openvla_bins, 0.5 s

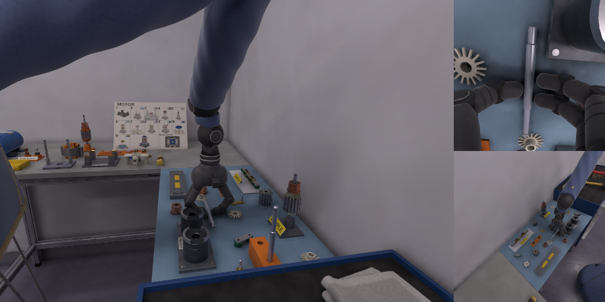R -58 203 784, -4 96 28, -97 3 -24, 16, tips 0 -20 158, 15 18 160, -15 18 160. Base. Camera 417, 4 -96 -28

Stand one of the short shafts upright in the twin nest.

128 129 128 128 128 128 14 128 128 128 128 125 128 128 127 128 128 128 128
